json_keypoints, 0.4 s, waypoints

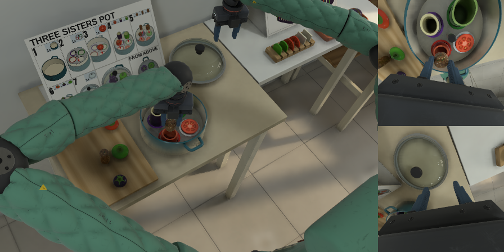R 894 -56 962, 0 0 -100, 2 -100 0, 58. L 612 214 919, 0 0 -100, -25 -97 0, 34. Base. Camera -20 449 1917, 50 -24 -83, -28 -95 10
{"right": {"points": [894.3, -55.7, 1081.9, 893.3, -16.9, 961.8, 894.6, -95.1, 962.0]}, "left": {"points": [612.0, 214.2, 1039.1, 604.9, 188.0, 919.1, 618.7, 240.6, 919.1]}, "base": [0.0, 0.0, 0.000]}

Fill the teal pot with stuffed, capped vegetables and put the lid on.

{"right": {"points": [894.2, -56.0, 1081.8, 893.4, -17.0, 961.7, 894.6, -95.3, 961.8]}, "left": {"points": [612.1, 213.4, 1012.5, 605.4, 188.1, 892.5, 618.7, 239.2, 892.6]}}
